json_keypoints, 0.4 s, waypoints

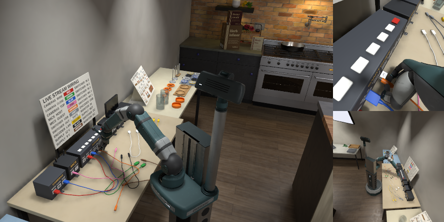R 220 -618 888, 60 0 -80, -69 -50 -52, 1, tips 18 34 106, 19 56 108, 6 46 62. Base. Camera 752 862 2043, -53 -70 -48, -81 58 3
{"arm": {"points": [148.6, -618.3, 984.5, 227.7, -612.6, 893.8, 212.9, -623.4, 882.7], "thumb": [18.2, 34.1, 106.5], "index": [18.6, 55.5, 107.8], "middle": [6.5, 45.6, 62.2]}, "base": [0.0, 0.0, 0.000]}

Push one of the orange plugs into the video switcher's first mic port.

{"arm": {"points": [151.4, -622.1, 985.2, 229.7, -617.0, 893.9, 215.8, -627.1, 883.6], "thumb": [19.5, 43.2, 101.4], "index": [20.6, 46.7, 101.8], "middle": [6.5, 45.6, 62.1]}, "base": [0.1, 0.0, 0.000]}
